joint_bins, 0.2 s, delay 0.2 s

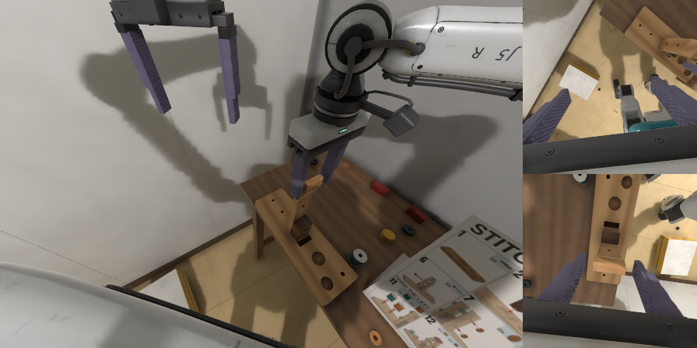R joints 110 16 -95 96 -71 89 32, 417 -19 258, 1 0 -100, -72 69 0, 74. L joints 148 38 -122 96 -47 95 -132, 407 209 406, 0 0 -100, 0 -100 0, 128. Torso joints 390. Base. Head 15 47. Camera 147 21 559, 66 18 -73, 26 -97 0

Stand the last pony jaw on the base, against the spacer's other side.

137 132 135 124 137 140 123 147 128 128 128 128 128 128 128 255 128 128 128 128 128 128
